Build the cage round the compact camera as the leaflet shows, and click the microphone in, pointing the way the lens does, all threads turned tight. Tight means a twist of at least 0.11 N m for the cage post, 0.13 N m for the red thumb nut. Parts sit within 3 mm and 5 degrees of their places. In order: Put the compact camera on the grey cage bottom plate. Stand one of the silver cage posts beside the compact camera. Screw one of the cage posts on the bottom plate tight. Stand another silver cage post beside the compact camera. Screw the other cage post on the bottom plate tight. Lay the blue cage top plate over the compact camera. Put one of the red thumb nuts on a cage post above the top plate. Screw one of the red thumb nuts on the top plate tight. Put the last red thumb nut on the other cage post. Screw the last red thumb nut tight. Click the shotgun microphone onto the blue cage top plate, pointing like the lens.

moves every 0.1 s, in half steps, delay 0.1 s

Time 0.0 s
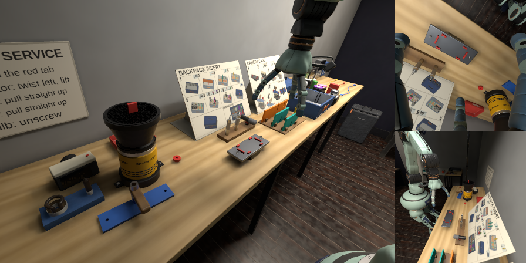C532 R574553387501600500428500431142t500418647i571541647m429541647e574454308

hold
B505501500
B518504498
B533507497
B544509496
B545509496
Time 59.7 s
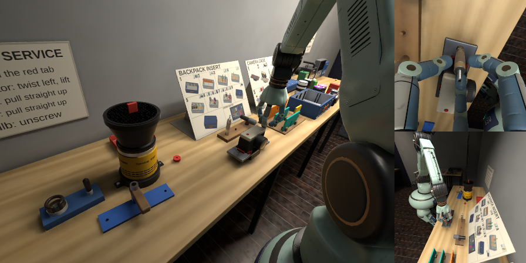C532 R578587412500600501546500411026t500478646i519510647m483511646e563468347

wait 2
Rm500501500
hold
Rm501501500
R500496500500496500500t500498501i501501500m499501500
R500486500500486500500
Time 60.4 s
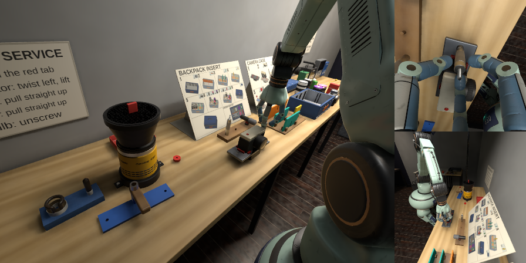C532 R578586412500600501547500412028t500478646i519511647m481511647e563468346

R500476500500472500500t500499500
R500468500500452500500
R496462501500432500500
R491458505500418500500
R479462506500412500500
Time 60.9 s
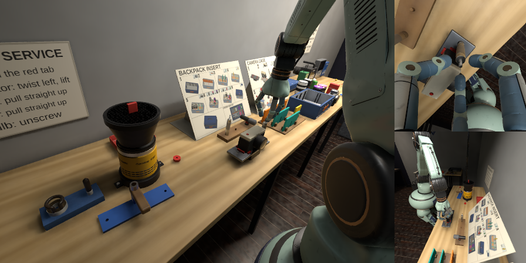C532 R577577412500600501584500446030t500477646i520511647m480511647e563465342

R462470513500410500500
R448480519500408500500
R441490520500410500500
R438498522501410502500
R438502522501410502500
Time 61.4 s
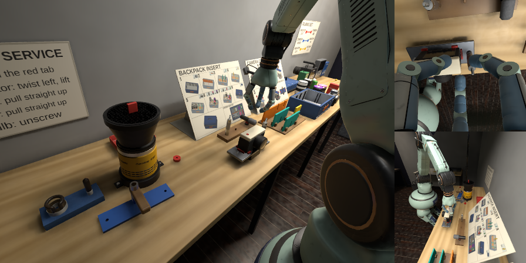C532 R564573417500600500596500528030t500477646i520511647m480511647e558465343

R440504521500410500500
R444508520500410500500
R450512518501410502500
R456516515501410502500
R465518511501416502500
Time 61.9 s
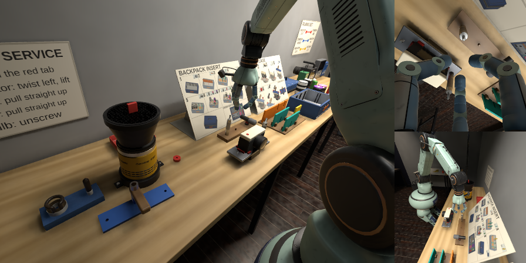C532 R549575422500600500543500590030t500477646i520511647m480511647e553469347

R472520510501422502500
R482522507500436500500
R490522503500460500500
R496514501500478500500
R500508500500490500500
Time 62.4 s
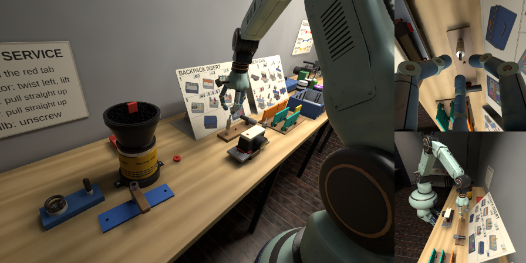C532 R545580424499600499494501600030t500477646i520511647m480511647e551472350

hold
hold
hold
R500508500
R500518500
R498528501
